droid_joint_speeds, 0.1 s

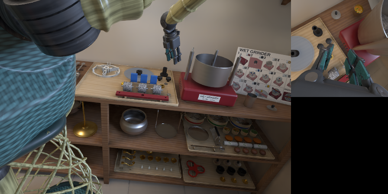R joints 115 23 45 103 80 52 95, 814 -83 208, 38 -9 -92, -23 -97 0, 44. Torso joints 787. Base. Camera -118 -574 581, 69 49 -54, 63 -77 10

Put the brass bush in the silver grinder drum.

[-0.25, -0.30, -0.13, -0.01, -0.60, 0.21, 1.29, 0.61, 0.000, 0.000, 0.000, 0.00]
